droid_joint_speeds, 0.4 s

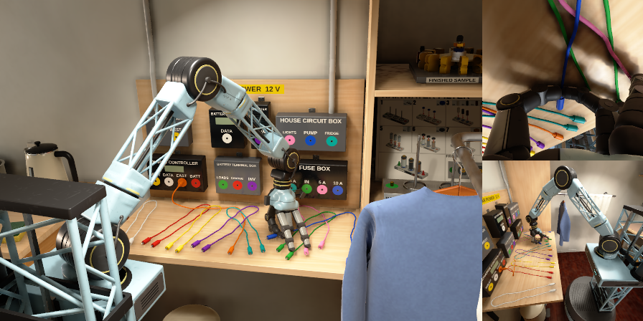R joints 24 41 -4 98 1 50 103, 637 -299 4, -16 4 -99, -64 -76 7, 0, tips 0 -13 156, 30 122 159, 0 7 159, -30 119 162. Torso joints 460. Base. Camera -754 -720 836, 87 34 -35, 35 -94 -5

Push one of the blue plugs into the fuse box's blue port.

[-0.01, -0.09, -0.02, -0.03, 0.00, 0.12, -0.01, 1.00, 0.000, -0.017, 0.016, 0.000, -0.018, 0.012, 0.000, 0.026, 0.029, 0.000, -0.023, 0.015, 0.000, 0.000, 0.000, 0.000]
